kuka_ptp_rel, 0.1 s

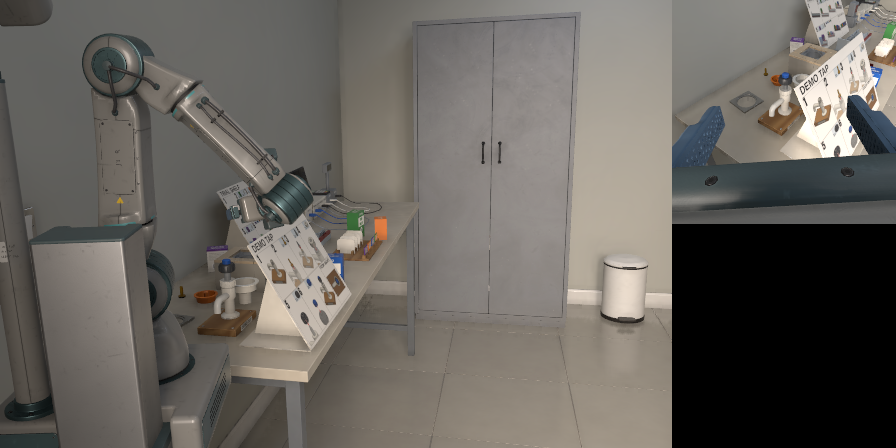R joints 80 -4 -13 142 62 94 33, 245 -195 399, 90 35 -25, 38 -92 9, 106. Torso joints 605. Base. Camera -1038 -360 654, 97 1 -22, 0 -100 -4

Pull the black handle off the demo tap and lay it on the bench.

PTP_REL {A1 -2.63, A2 0.08, A3 2.51, A4 -0.43, A5 2.47, A6 -0.88, A7 4.38}
GRIP(102.0)
SET_base({forward -0.3, left 0.0, turn_left 0.03})
